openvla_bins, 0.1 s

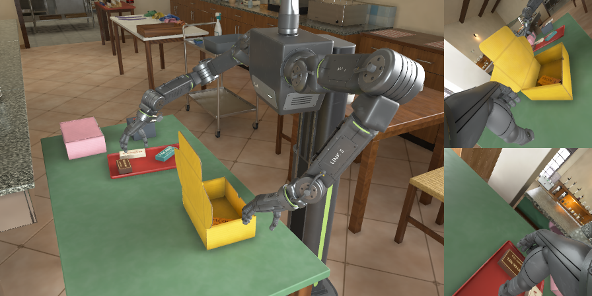R -344 -3 1499, 1 89 46, -88 23 -41, 71, tips 12 -2 104, 18 81 106, 3 81 105, -11 82 103, -23 82 89. L 104 199 1014, -15 84 51, 90 33 -27, 52, tips 13 -7 105, 18 -72 105, 3 -72 105, -10 -73 102, -23 -75 92. Base. Camera 796, 0 -89 -46

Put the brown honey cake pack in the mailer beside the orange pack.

118 128 131 128 133 130 227 128 128 128 128 128 128 128 128 128 128 128 128 128 128 128 128 128 128 128 128 128 166 128 128 128 128 128 128 128 128 128 128 128 128 128 128 128 128 128 128
